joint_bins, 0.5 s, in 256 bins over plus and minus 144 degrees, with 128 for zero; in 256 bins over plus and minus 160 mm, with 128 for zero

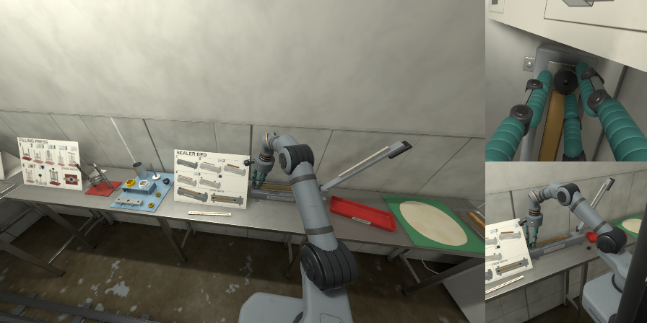R joints 6 -25 52 64 -11 69 31, 678 178 93, 5 14 -99, 57 81 14, 35. Torso joints 729. Camera 25 180 774, 77 10 -63, 13 -99 0

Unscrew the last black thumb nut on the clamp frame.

129 127 129 127 128 129 109 43 128
